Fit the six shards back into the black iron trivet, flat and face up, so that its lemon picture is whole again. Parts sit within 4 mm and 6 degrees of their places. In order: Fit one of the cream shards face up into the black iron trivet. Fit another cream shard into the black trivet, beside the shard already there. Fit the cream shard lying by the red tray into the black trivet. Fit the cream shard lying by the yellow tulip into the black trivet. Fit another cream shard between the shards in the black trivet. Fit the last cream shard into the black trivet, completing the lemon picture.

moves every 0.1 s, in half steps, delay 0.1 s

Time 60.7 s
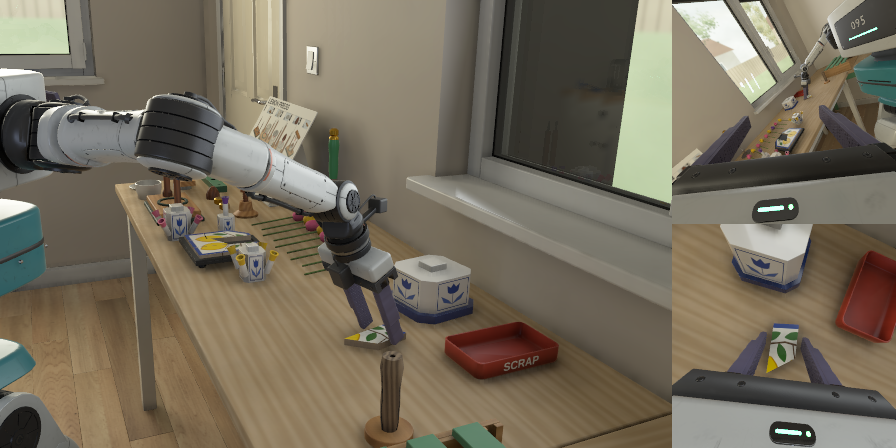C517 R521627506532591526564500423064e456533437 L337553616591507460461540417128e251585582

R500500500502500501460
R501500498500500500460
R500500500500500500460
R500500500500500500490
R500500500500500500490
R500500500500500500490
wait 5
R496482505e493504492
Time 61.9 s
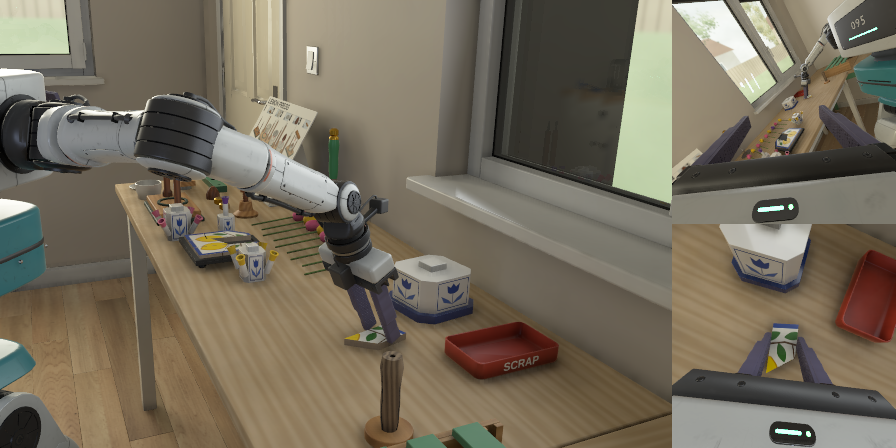C517 R521627506531591526563500423047e456534437 L337553616591507460461540417128e251585582

R492462514
R478452531500502500500
R465450551500504500500
R453452570500508500500
R442458584500508500500
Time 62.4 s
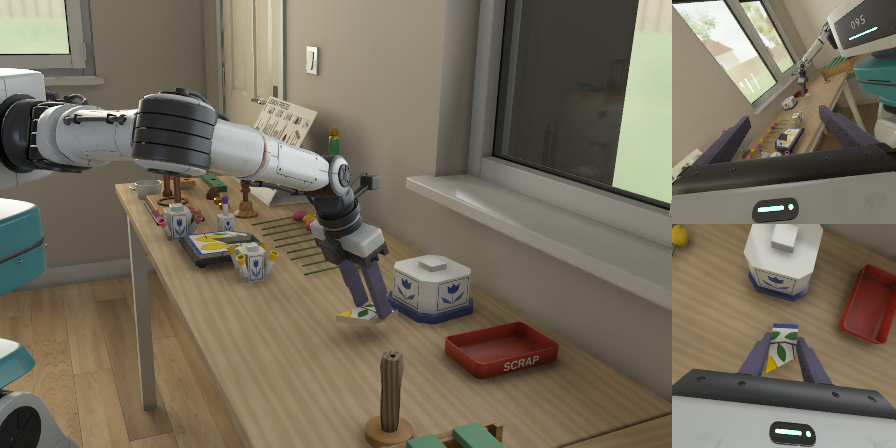C517 R515616515532591525562500421047e456532438 L337553616591507460461540417128e251585582

R437466591500508500500e536510538
R436472592502508501500e543522549
R436476595502508501500
R436480595500508500500
R435484594500508500500
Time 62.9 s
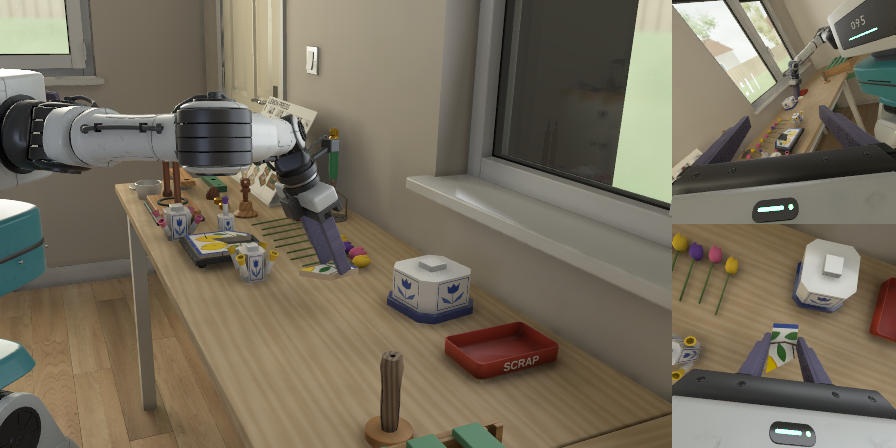C517 R498607541534591523555500417047e469537454 L337553616591507460461540417128e251585582

R435486594502508501500
R436490595502508501500
R436492595500510500500
R434494595500510500500
R435496597500508500500e509530629
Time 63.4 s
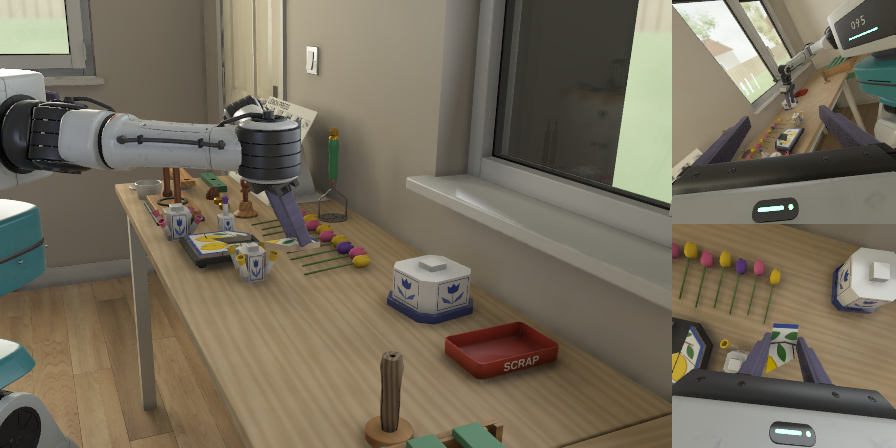C517 R480604567535592519547500412047e479547486 L337553616591507460461540417128e251585582

R435500597501506498500e494522632
R434502595503508500500
R434506595502508501500
R434510595500508500500
R435518594501506498500
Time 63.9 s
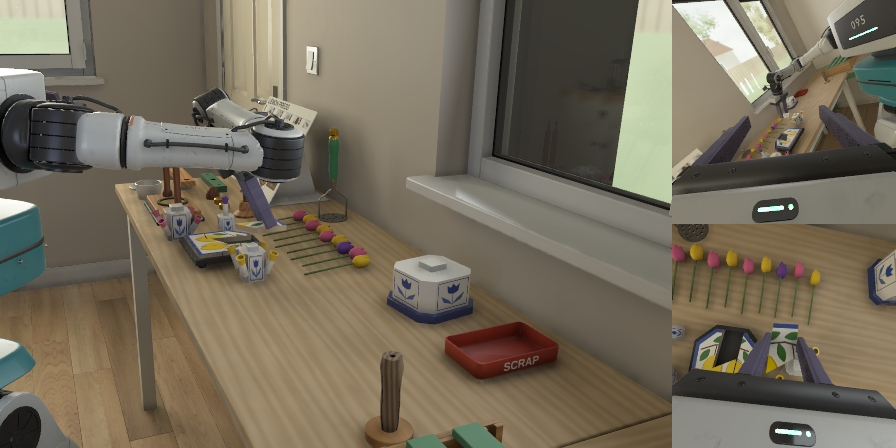C517 R462605593537592516540500408047e473553522 L337553616591507460461540417128e251585582

R437526591503506500500
R447536575502506501500
R461544556502506501500
R478542531
R493530512
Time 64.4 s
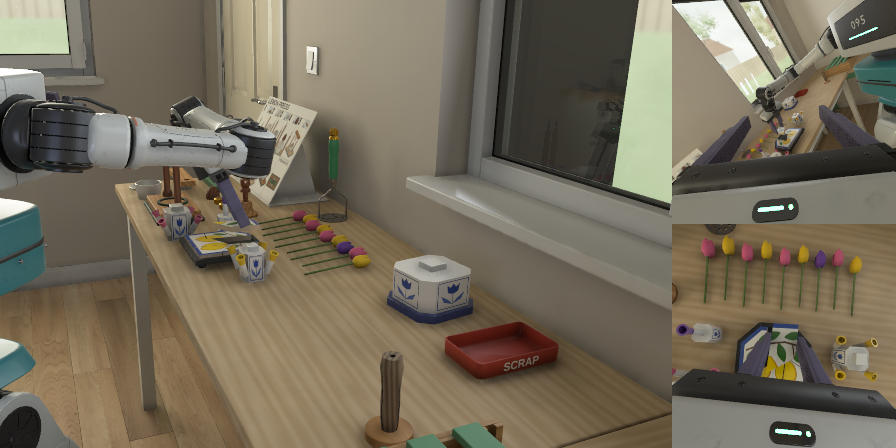C517 R448614614538592513533500406047e460558541 L337553616591507460461540417128e251585582

R499516502
R500506500500502500500
hold
hold
R500502500
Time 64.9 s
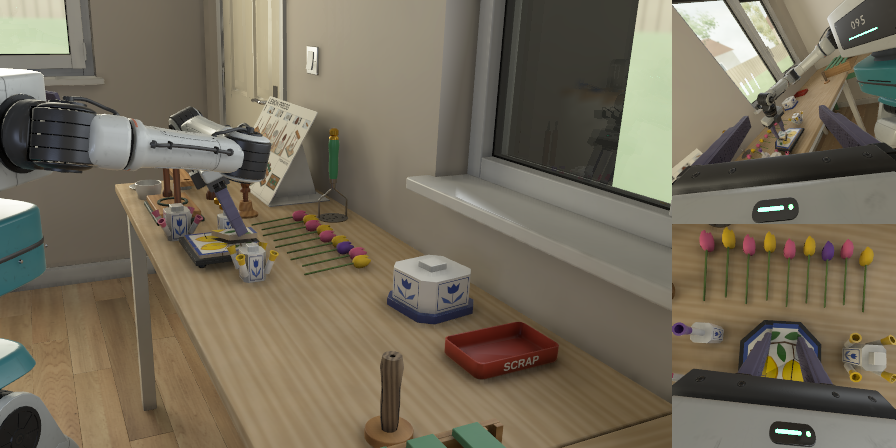C517 R447617614538592513533500405047e460559541 L337553616591507460461540417128e251585582

R500508500
R498512499
R498512499
R500512500
R500512500
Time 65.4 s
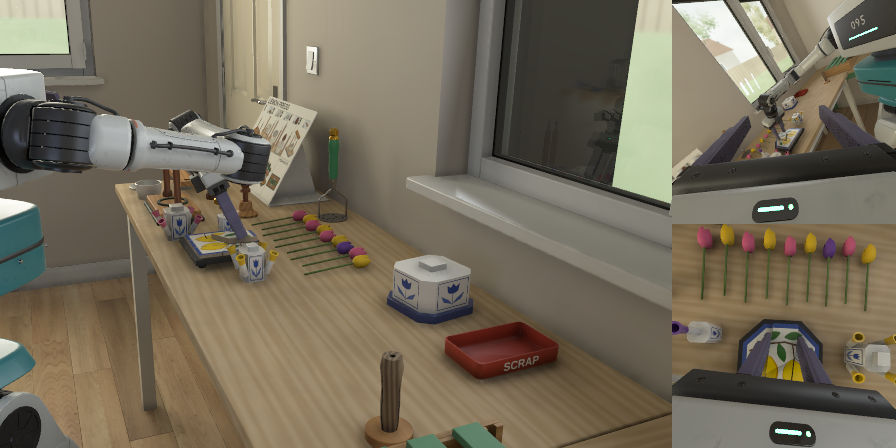C517 R447620614538591514533500406047e460561541 L337553616591507460461540417128e251585582

R500508500
R500504500500500500510
R500500500500500500509
hold
hold
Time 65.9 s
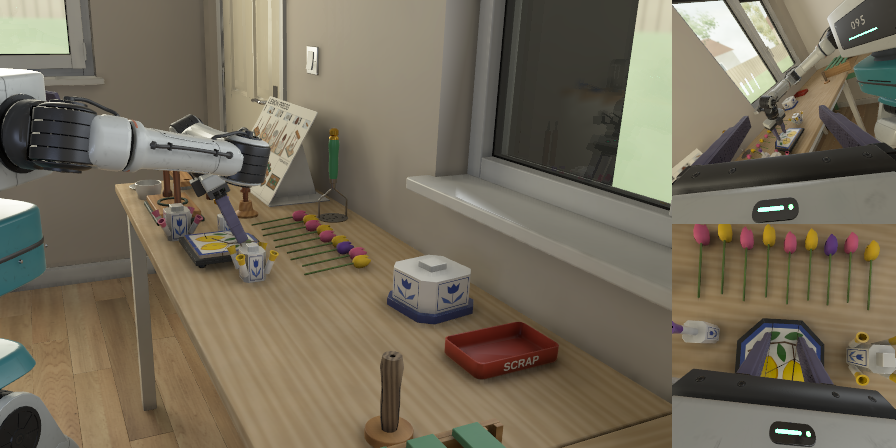C517 R447622614538592513533500405058e460561541 L337553616591507460461540417128e251585582

hold
hold
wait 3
R500484500
R500468497500500500533
R496452492
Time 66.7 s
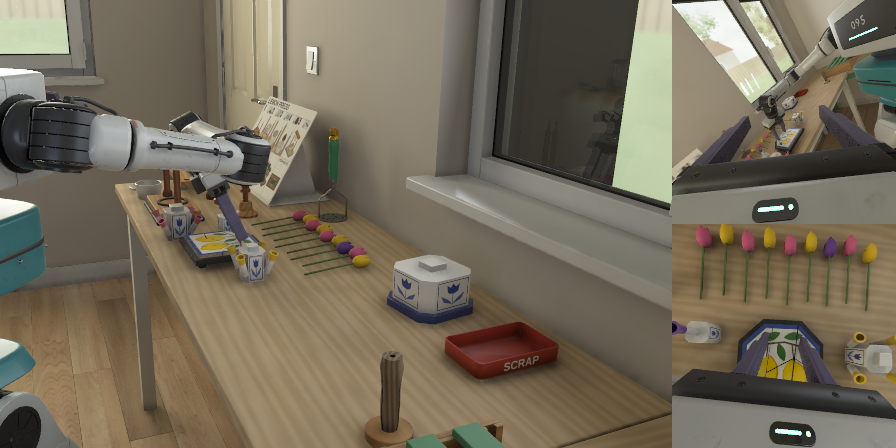C517 R447618614538592514533500406056e460560541 L337553616591507460461540417128e251585582

R495442486
R493428479e513464493
R493422477e515440494
R494424482e512432494
R497436488e507438498
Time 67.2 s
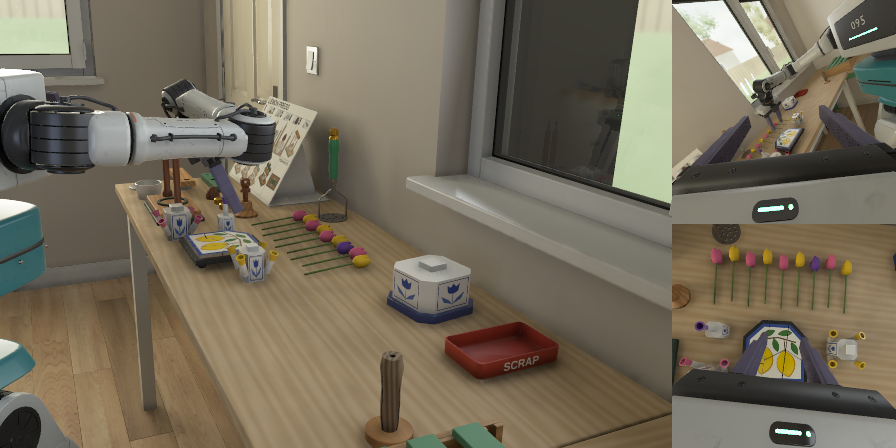C517 R445598609538591514533501406081e463547539 L337553616591507460461540417128e251585582

R498464493e501462498
Re499490502
hold
hold
hold
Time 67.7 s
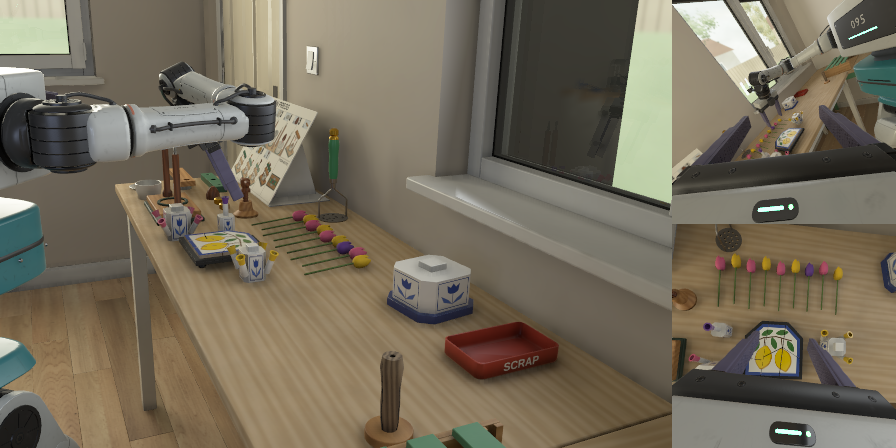C517 R445594608538592513533500406089e463542539 L337553616591507460461540417128e251584582

hold
hold
hold
hold
hold
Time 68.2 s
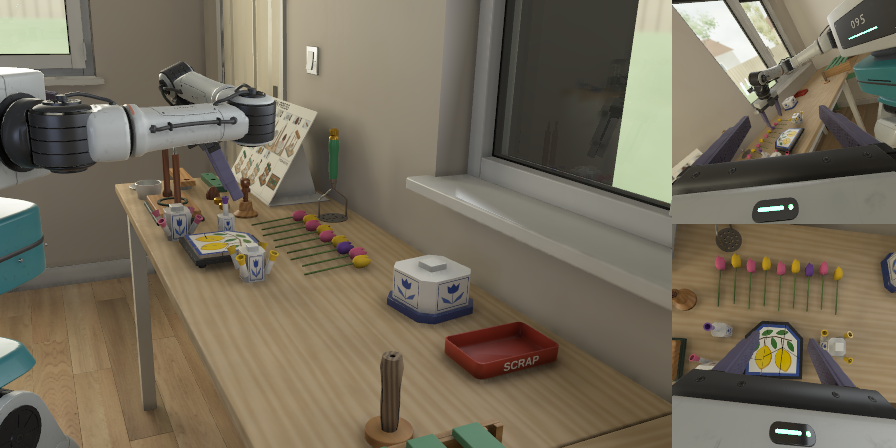C517 R445594608538592513533500406089e463542539 L337553616591507460461540417128e251584582

hold
hold
hold
hold
hold
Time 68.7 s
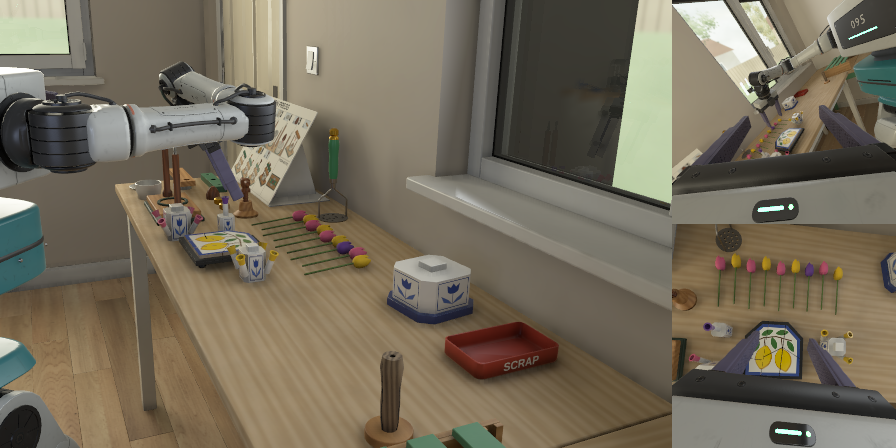C517 R445594608538592513533500406089e463543539 L337553616591507460461540417128e251584582

done
